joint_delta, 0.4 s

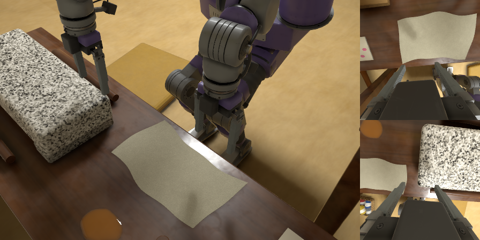R joints -16 35 106 -3 78 16, 533 -9 173, 0 0 -100, 0 -100 0, 80. L joints 12 25 126 2 78 -13, 431 284 124, 0 0 -100, 0 -100 0, 80. Torso joints 129. Camera 823 565 657, -50 -49 -71, -70 71 0

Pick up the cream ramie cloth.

L431609522487497570500
